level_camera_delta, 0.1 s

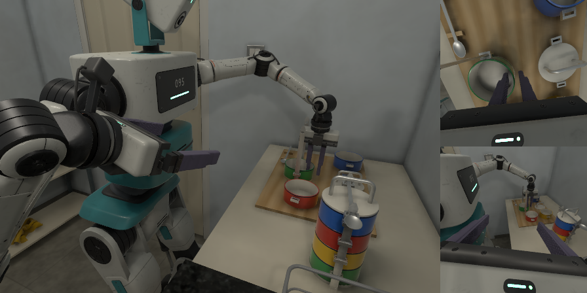R -67 177 445, 48 33 81, 81 18 -55, 128. L 360 456 866, 1 100 3, 90 0 -43, 27. Base. Camera 507, 0 38 92, 100 -1 0

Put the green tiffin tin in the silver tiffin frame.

R500500500500500500500 L500500500500500500513 B500500500
